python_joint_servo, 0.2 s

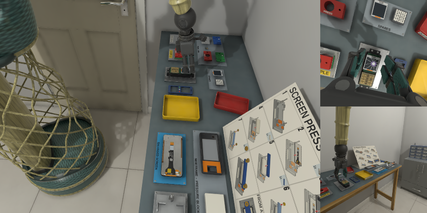R joints 118 -7 -11 102 43 -10 -11, 758 -283 67, 17 -10 -98, -47 -88 1, 53. Torso joints 819. Base. Camera 304 -920 680, 28 58 -77, 91 -41 3
arm.servo_j([2.066, -0.123, -0.185, 1.781, 0.749, -0.168, -0.200])
arm.gripper.move(0.053)
torso.move(0.819)
base.move(0.000, 0.000, 0.000)

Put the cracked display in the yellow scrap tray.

arm.servo_j([2.065, -0.114, -0.177, 1.782, 0.749, -0.154, -0.205])
